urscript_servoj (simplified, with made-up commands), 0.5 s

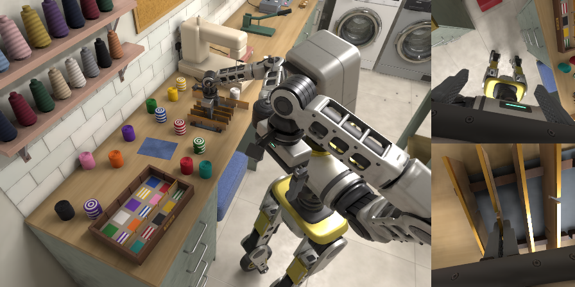R joints 88 137 -107 99 -92 73 12, 51 -622 44, -1 0 -100, -75 -66 1, 3. L joints 157 26 -102 93 -29 106 -111, 267 82 482, 0 0 -100, 0 -100 0, 110. Torso joints 468. Base. Camera 582 379 993, -34 -61 -71, -88 48 1
right: servoj([1.5432, 2.3838, -1.8656, 1.7338, -1.6082, 1.2656, 0.2080])
right: rq_move(248)
left: servoj([2.7471, 0.4483, -1.7868, 1.6145, -0.5000, 1.8453, -1.9369])
left: rq_move(0)
set_torso([0.468])
set_base([0.000, 0.000, 0.0000])

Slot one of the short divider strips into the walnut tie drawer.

right: servoj([1.4874, 2.2929, -1.6822, 1.7678, -1.5550, 1.3962, 0.3333])
right: rq_move(255)
left: servoj([2.7456, 0.4479, -1.7875, 1.6162, -0.5009, 1.8430, -1.9370])
set_torso([0.469])
set_base([0.000, 0.000, 0.0003])
